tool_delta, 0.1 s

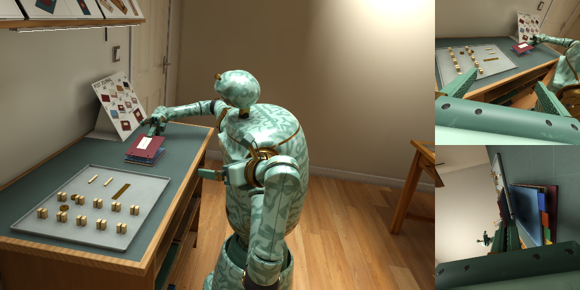R -251 561 1439, -12 23 -97, 4 97 22, 3. L 48 387 816, -63 32 71, 75 -1 66, 110. Base. Camera 632, 4 37 93, 99 -11 0

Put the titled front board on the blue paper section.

R500502505499500500497 L500500500 B500500500
